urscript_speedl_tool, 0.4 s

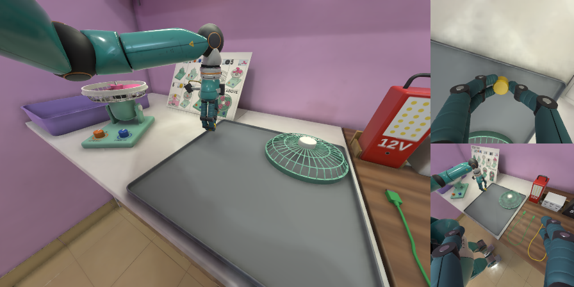R 275 -165 -85, -16 67 72, 99 11 12, 126, tips 0 -75 146, 12 74 147, -12 74 147. L -12 208 457, 1 100 0, 29 -1 96, 17, tips 0 17 145, 12 -15 147, -12 -18 146. Base. Head 46 32. Camera 260, 0 53 85, 100 0 0

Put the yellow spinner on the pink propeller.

speedl(in_tool([0.000, 0.000, 0.000, 0.00, 0.00, 0.00]), a=5) # right
rq_move(0) # right
set_thumb([0.000, 0.000, 0.000]) # right
set_index([0.000, 0.000, 0.000]) # right
set_middle([0.000, 0.000, 0.000]) # right
speedl(in_tool([0.094, -0.004, -0.077, -0.41, -0.26, -0.75]), a=5) # left
rq_move(251) # left
set_thumb([0.000, 0.000, 0.000]) # left
set_index([0.000, 0.000, 0.000]) # left
set_middle([0.000, 0.000, 0.000]) # left
set_base([0.000, 0.000, 0.000])
set_head([0.00, 0.00])
